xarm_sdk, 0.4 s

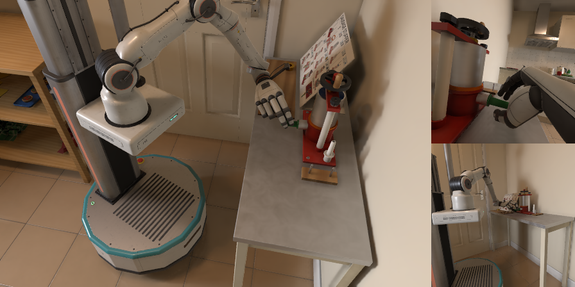R 550 359 798, 70 -27 -67, 26 -77 59, 38, tips 22 37 177, 34 96 178, 9 96 178, -14 57 92, -30 56 83. Base. Camera 827 -538 1594, -40 58 -71, 83 56 -1
arm.set_servo_cartesian([550.2, 358.7, 797.5, 138.7, -27.6, 40.8])
arm.set_gripper_position(238)
arm.move_thumb(21.7, 36.8, 176.6)
arm.move_index(33.7, 96.2, 178.1)
arm.move_middle(9.2, 96.4, 177.7)
arm.move_ring(-13.9, 56.7, 91.9)
arm.move_little(-30.4, 55.6, 83.3)
base.move(0.0, 0.0, 0.0)

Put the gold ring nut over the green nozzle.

arm.set_servo_cartesian([544.8, 358.5, 815.3, 138.7, -27.6, 40.8])
arm.set_gripper_position(324)
arm.move_thumb(21.7, 28.3, 176.6)
arm.move_index(33.7, 104.7, 178.1)
arm.move_middle(9.2, 104.9, 177.7)
arm.move_ring(-13.9, 56.6, 92.8)
arm.move_little(-30.3, 55.3, 84.7)
base.move(0.0, -0.1, 0.0)
